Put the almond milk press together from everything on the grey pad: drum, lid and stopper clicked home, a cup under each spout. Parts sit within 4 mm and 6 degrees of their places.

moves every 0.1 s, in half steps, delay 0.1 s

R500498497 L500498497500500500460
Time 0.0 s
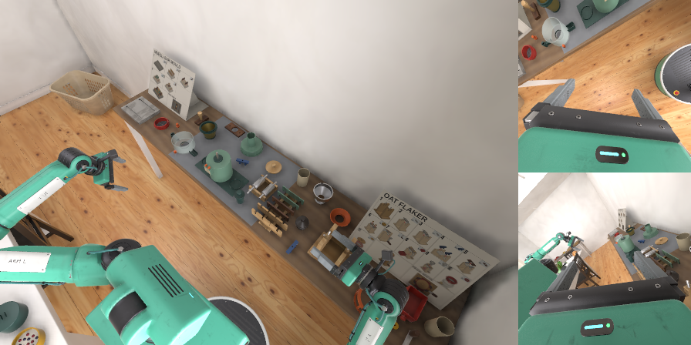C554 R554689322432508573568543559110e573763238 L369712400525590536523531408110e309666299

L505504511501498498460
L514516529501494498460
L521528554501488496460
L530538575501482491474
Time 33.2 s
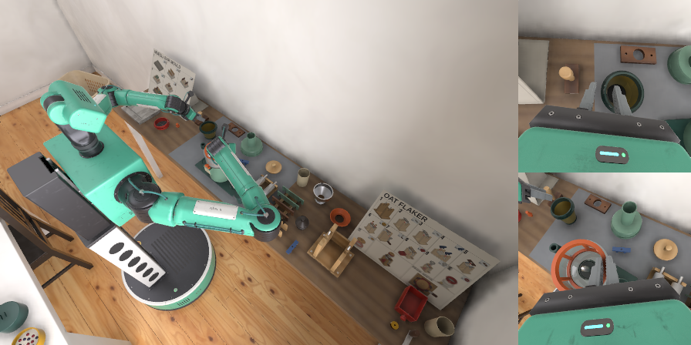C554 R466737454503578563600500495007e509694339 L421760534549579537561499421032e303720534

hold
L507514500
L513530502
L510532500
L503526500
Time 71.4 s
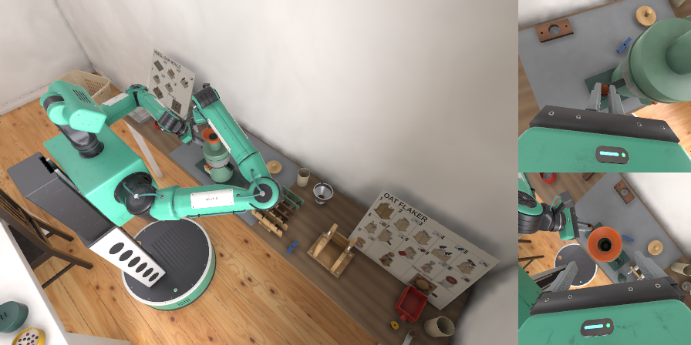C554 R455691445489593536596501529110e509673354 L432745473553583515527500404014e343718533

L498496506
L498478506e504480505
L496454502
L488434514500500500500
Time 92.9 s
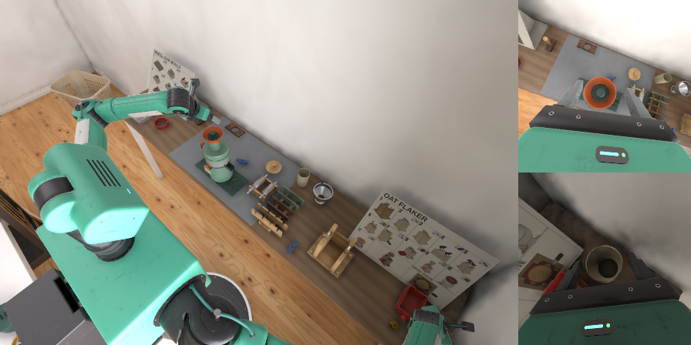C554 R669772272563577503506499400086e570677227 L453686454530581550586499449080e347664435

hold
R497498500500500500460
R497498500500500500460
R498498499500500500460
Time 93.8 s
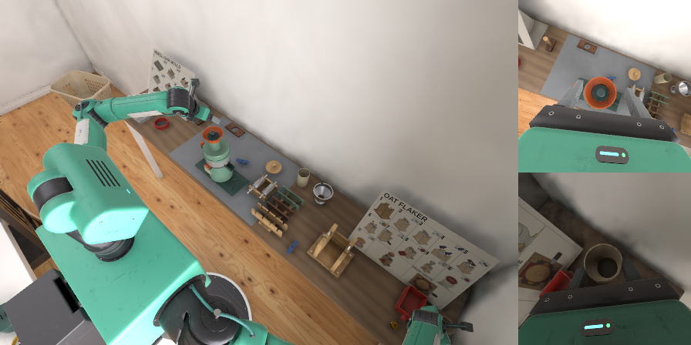C554 R669773272563578503506499400057e570678227 L453686454530581550586499449080e347664435

R496498499500500500500
hold
R497496500
hold
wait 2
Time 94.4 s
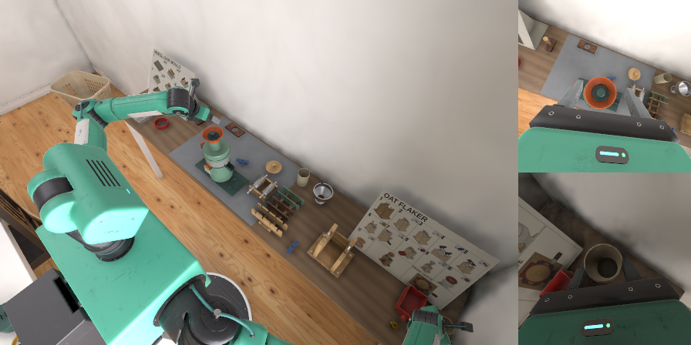C554 R669773272563577503506499400057e570678227 L453686454530581550586499449080e347664435

hold
R498496499
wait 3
R497472500500498500500
R496444499
R492416501500494500500e497454469
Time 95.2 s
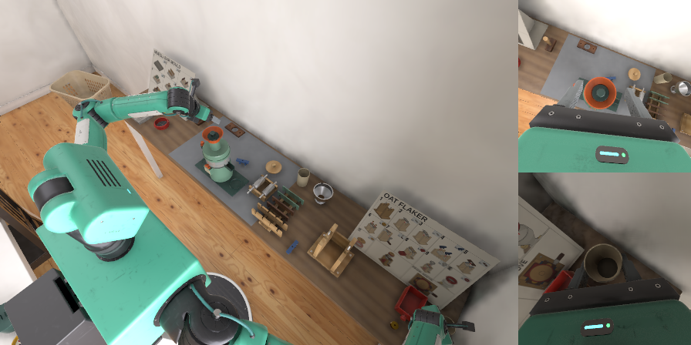C554 R669767272563577504507499400057e570675224 L453686454530581550586499449080e347664435

R485400507500490500500
R478392511500490500500
R467394519500488500500
R456400525500486500500
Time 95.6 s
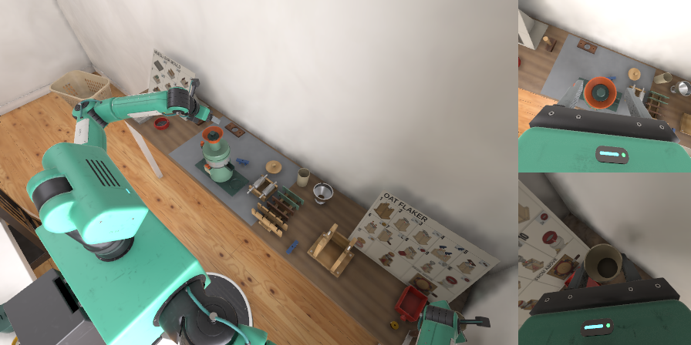C554 R664745275563577509515499401057e567664213 L453686454530581550586499449080e346664435

R447406531500486500500
R438414537500484500500
R429424543502484501500
R419434549502484501500
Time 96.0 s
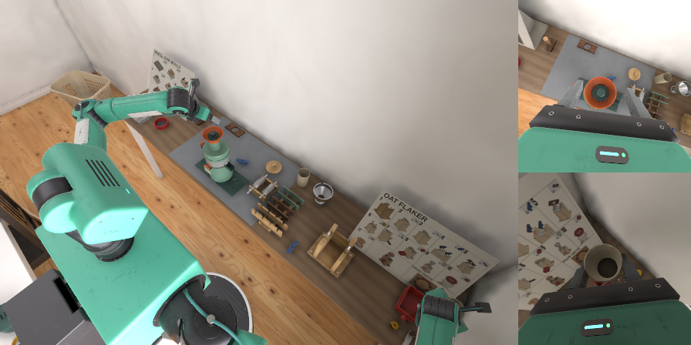C554 R651727283561577516526499403057e562659204 L453686454530581550586499449080e347664435

R414444552500482500500
R412452556500480500500
R409462556500480500500
R405470558502480501500
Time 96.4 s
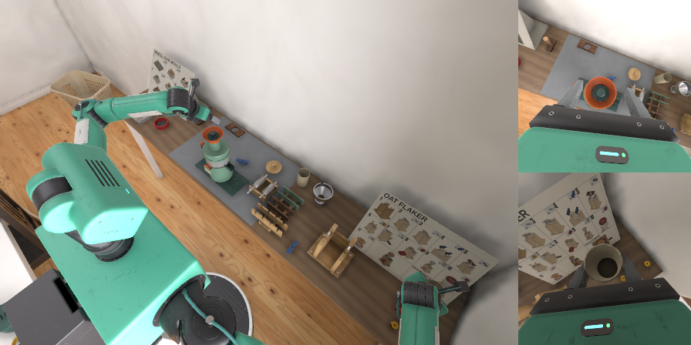C554 R633716295559577524539499408057e559657200 L453686454530581550586499449080e347664435

R405476558502480501500
R404480560500480500500
R403486562500480500500
R403492562500478500500
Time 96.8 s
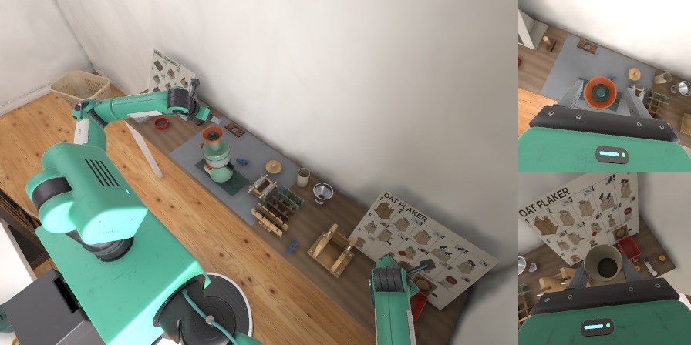C554 R612712308554577533553499415057e560657201 L453686454530581550586499449080e347664435

R403494562502478501500
R403498562502478501500e523506530
R403502562500478500500e527502538
R405504563500478500500e528508544
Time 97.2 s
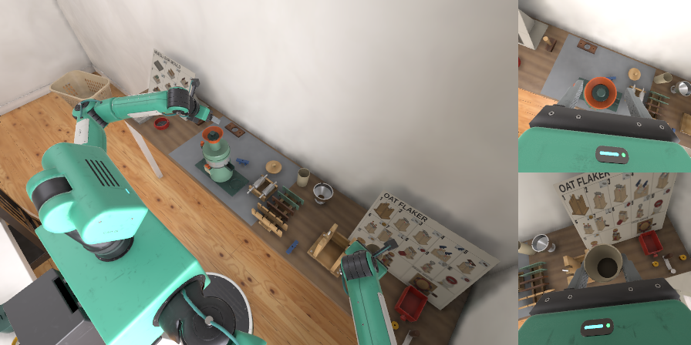C554 R591712321548577542566500425057e564658207 L453686454530581550586499449080e347664435

R404508560499478502500
R404510560500478500500
R405510563502476501500
R405514563502476501500
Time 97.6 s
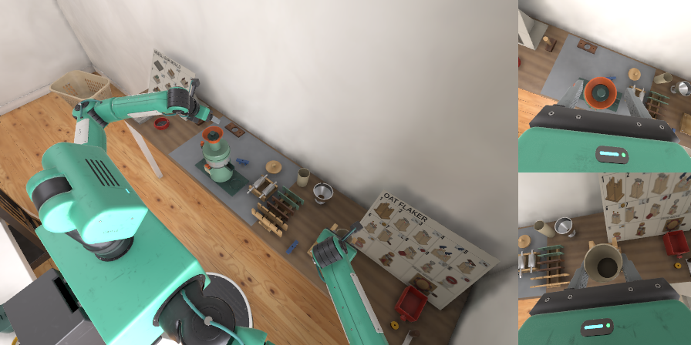C554 R571714335540577549578500437057e570662219 L453686455530581550586499449080e347664435

R406516561500478500500e531518578
R406518561500478500500
R408520562500478500500
R408522562502478501500
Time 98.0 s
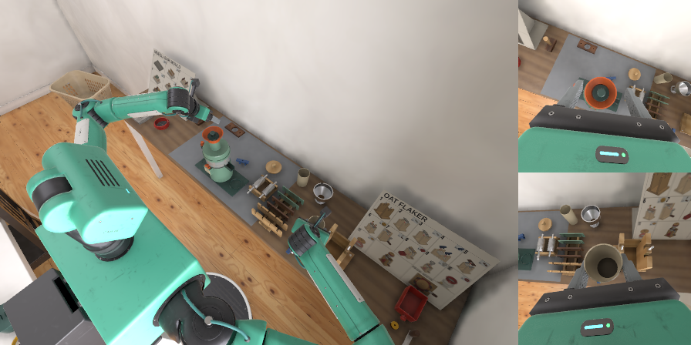C554 R550719349531578555587500451057e575667237 L453686455530581550586499449080e347664435

R410522562502480501500e512528601
R410526562500480500500
R410528562500480500500
R412530563502480501500
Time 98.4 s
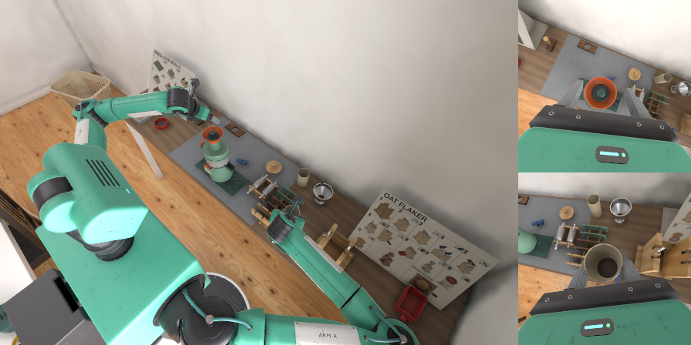C554 R531725363522578559594500465057e577675259 L453686455530581550586499449080e347665435

R414530564502480501500e486534600
R415532562500480500500e482530599
R418532562500482500500e474532596
R418536562502482501500e468534590
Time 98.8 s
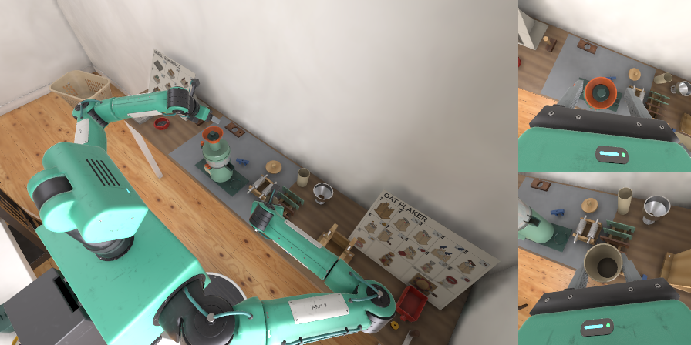C554 R512732378513578562598501479057e572683281 L453686455530581550586499449080e347665435

R419538563502482501500e464532587
R421540564500484500500e457534585
R424542566500486500500e453534582
R428544567502486501500e450532575
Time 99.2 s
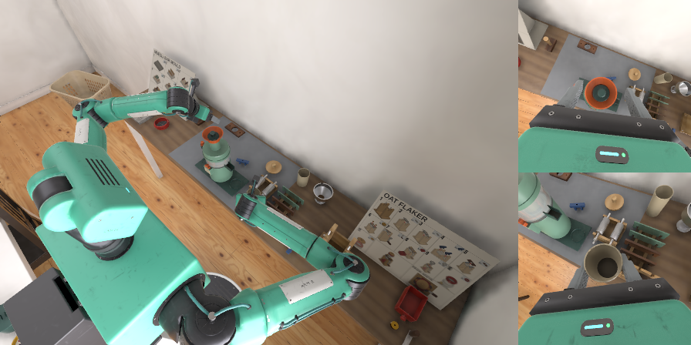C554 R495742393505578563600501491057e563690300 L453686455530581550586499449080e346664435

R431546567502486501500e449530569
R437550568502488501500e446528567
R443554570500490500500
R451556570501492498500
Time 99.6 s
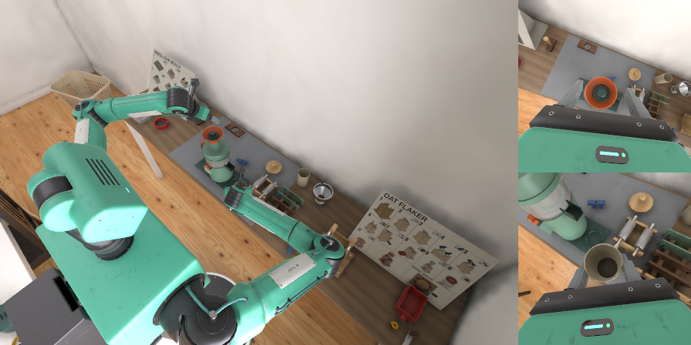C554 R480754409499578563600501500057e551696315 L453686455530581550586499449080e347665435

R459556572
R475550568502498501500e445520544
R488540562e454508538
R497522564
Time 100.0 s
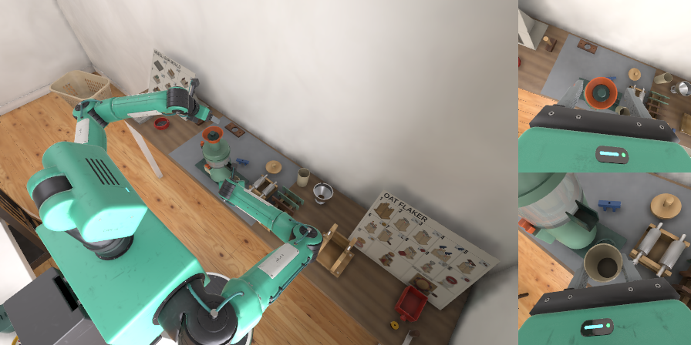C554 R474765425497577563600501503057e538701326 L453686455530581550586499449080e347664435

R500504566
R501496554
R502496536
R501496516
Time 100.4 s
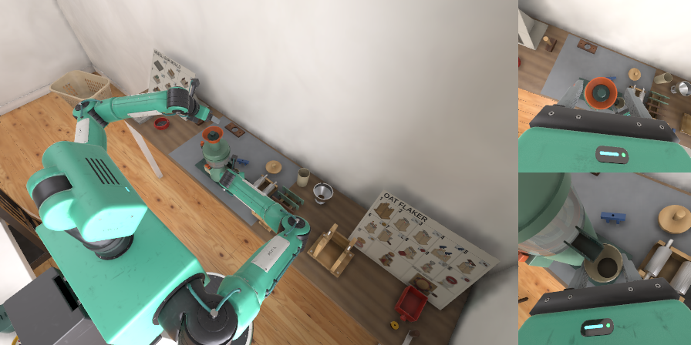C554 R473766437497577563600501503057e531700332 L453686455530581550586499449080e347664435

hold
R502498497
hold
hold
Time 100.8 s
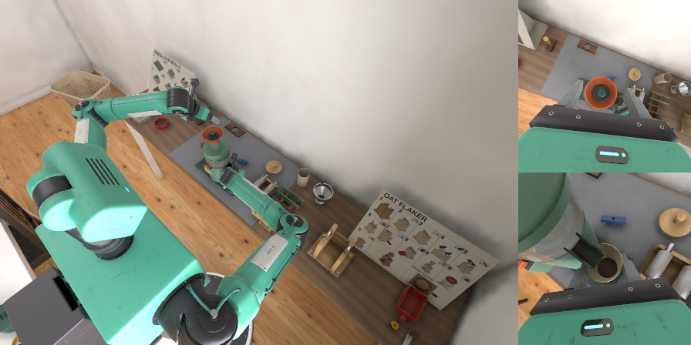C554 R473766438497577563600501503057e531700332 L453686455530581550586499449080e347664435

hold
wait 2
R503498495
hold
hold
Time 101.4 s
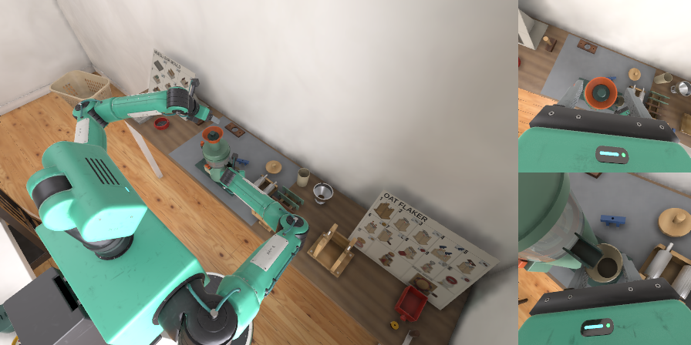C554 R474766437497577563600501503057e531700332 L453686455530581550586499449080e347664435

hold
R499502492
R499506487500500497500
R501506488
R501506496
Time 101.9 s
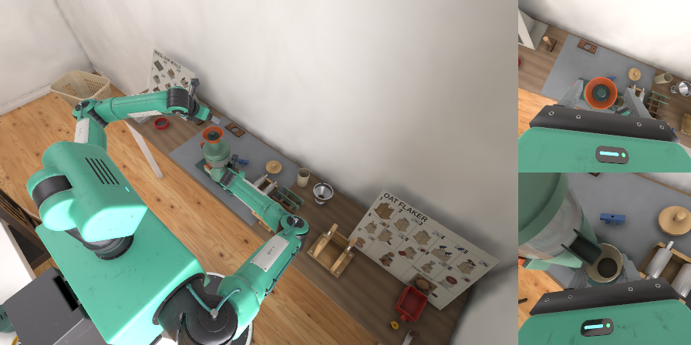C554 R474767436498577563600500503057e531701332 L453686455530581550586499449080e347664435

R500508497
R500510497
R500510497
R500508497
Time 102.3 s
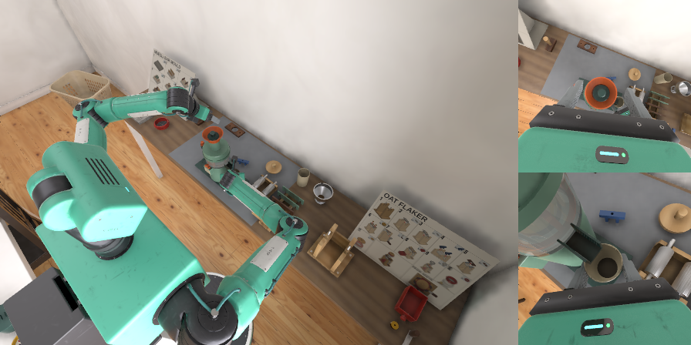C554 R474770436498578563600500502057e530702331 L453686455530581550586499449080e347664435

R500506497
R500504497
hold
R501500496
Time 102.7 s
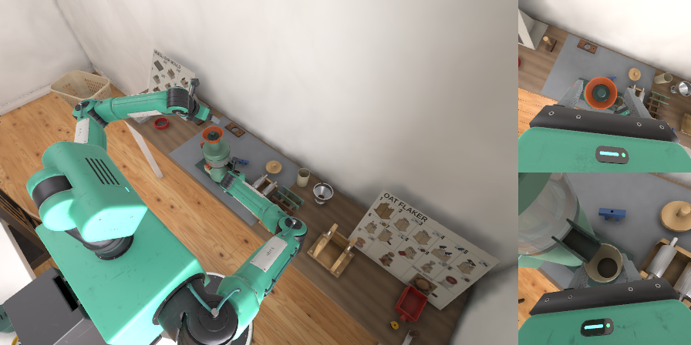C554 R474771436498577563600500503057e530703331 L453686455530581550586499449080e347664435

hold
hold
R501500498500500500515
hold
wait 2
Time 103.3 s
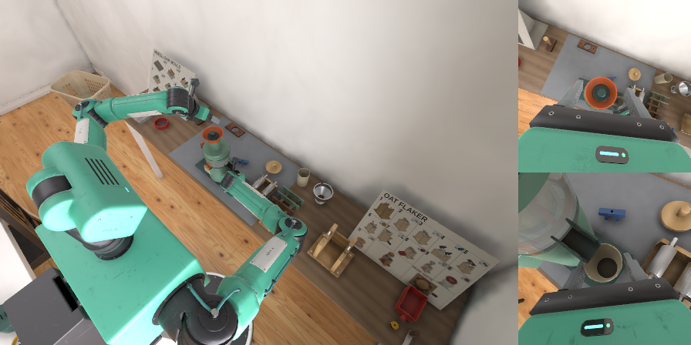C554 R474771436498577563600500503072e530703331 L453686455530581550586499449080e347664435

R500496493 L503498495501500498506
R501494474 L520510492501502498500
R502490452e528498481 L541526490501504498500
R506486429 L566542485503508500500
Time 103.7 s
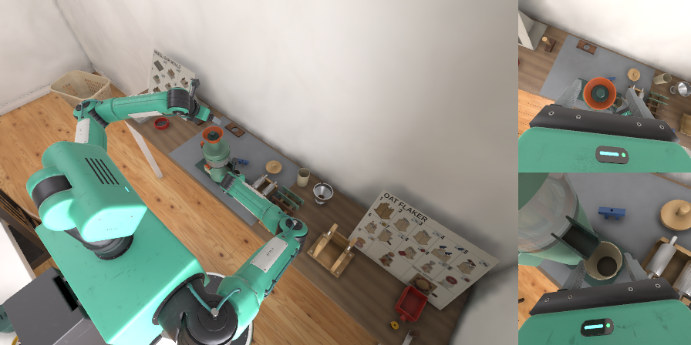C554 R474771432498577563600500503072e533703328 L456688454532581549585498448086e350666436

R512480410497502500500 L585552484504510498500
R519476403494506501500 L591556481505512496500
R525472402494506501500e553492449 L591556481505512496500e571534511
R527470402494508501500e554486447 L590558483503514495500
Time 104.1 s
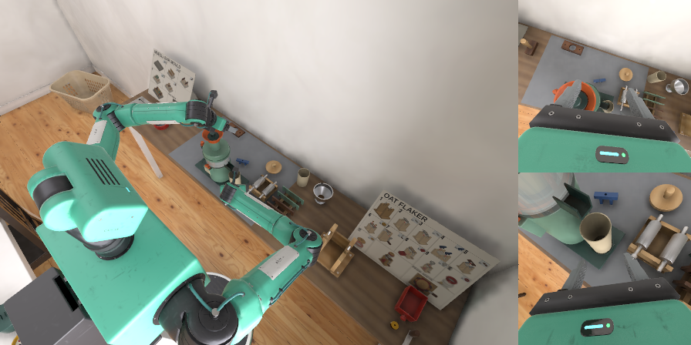C554 R477766414500579562600500500072e545703317 L474700451537579549581499441086e366674440

R530470401493510500508e550486447 L590558483505516493500
R532472403491510499500e545488446 L591560481506516495500
R532470403492508501500e545486443 L593558482506518495500
R532470405492508501500e543484442 L593558482506518495500
